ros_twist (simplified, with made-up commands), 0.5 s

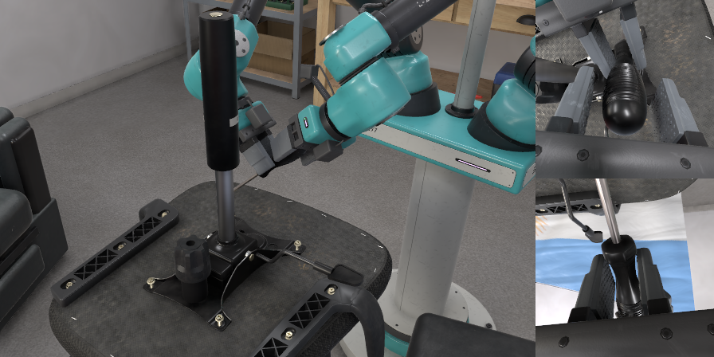R 700 -45 964, -5 70 -71, -99 -15 -8, 24. L 690 2 999, 15 -70 -70, -88 23 -42, 54. Camera 1319 519 1450, -63 -57 -53, -67 74 0

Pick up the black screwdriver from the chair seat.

right_twist: {linear: {x: 0.000, y: 0.000, z: 0.000}, angular: {x: 0.00, y: 0.00, z: 0.00}}
right_gripper: {position: 0.000}
left_twist: {linear: {x: 0.004, y: -0.019, z: -0.015}, angular: {x: 0.00, y: 0.00, z: 0.00}}
left_gripper: {position: 0.042}
